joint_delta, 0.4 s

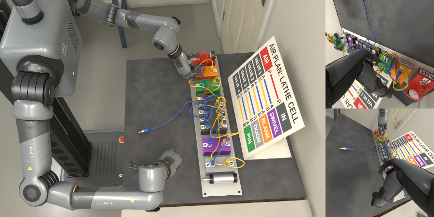R joints -10 49 11 98 -97 75 117, 439 -345 121, 0 1 -100, 57 82 1, 39, tips 17 8 115, 27 84 117, 6 44 75, -13 40 66. L joints 23 31 -26 106 -154 72 100, 579 106 136, 74 39 -55, 0 82 58, 62, tips 17 7 123, 28 -100 125, 6 -43 75, -13 -40 66. Torso joints 722. Base. Camera 453 -737 1137, -2 54 -84, 100 -3 -5

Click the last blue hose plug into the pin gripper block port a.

R501500500500500500501501t500500500i500500500m500500500r500500500 L521478479543530611609469t500477485i499521485m500500500r500500500
